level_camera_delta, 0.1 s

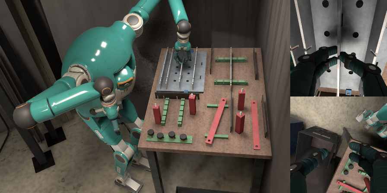R -265 1008 874, 0 100 0, -22 0 98, 39, tips 0 -29 146, 12 27 147, -12 27 147. L 45 1188 1480, -10 100 2, 97 10 -21, 0, tips 0 8 144, 12 -8 146, -12 -7 146. Base. Camera 1267, -10 69 71, 99 14 0

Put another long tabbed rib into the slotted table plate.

R500500500500500500501t500500500i500500500m500500500 L500502501500500498500t500470479i500526485m500523487 B500500500
